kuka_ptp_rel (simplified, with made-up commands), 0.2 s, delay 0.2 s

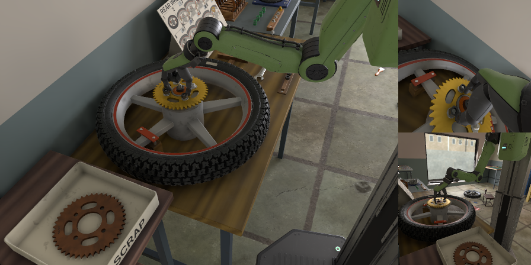R joints 12 9 95 -72 14, 551 -235 176, -1 -1 -100, 97 -23 -1, 31, tips 14 15 124, 14 79 125, 6 43 74, -10 40 66. Torso joints 896. Base. Camera 287 535 777, 19 -69 -70, -98 -21 -6

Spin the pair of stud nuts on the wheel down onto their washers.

PTP_REL {A1 0.61, A2 -0.87, A3 -0.85, A4 0.51, A5 0.20}
SET_thumb({thumb_x 1.2, thumb_y -0.5, thumb_z -0.3})
